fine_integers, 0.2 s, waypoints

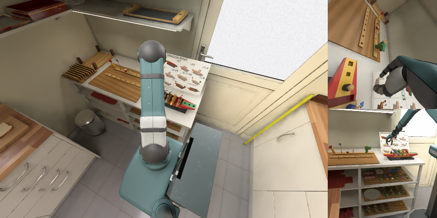R 333 -565 989, -22 -26 -94, 78 -63 -1, 14, tips 15 27 124, 16 68 126, 6 43 74. Base. Head -65 55. Camera -30 108 1670, 24 -52 -82, -91 -42 0
33281,-56541,98873,26720,12768,-4800,1381,1533,2661,12448,1554,6759,12572,620,4325,7416,0,0,0,-11343,9612

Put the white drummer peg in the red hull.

33578,-61949,99123,27919,11278,-3925,1386,1456,2721,12444,1535,6790,12575,612,4336,7439,1,0,0,-11341,9611
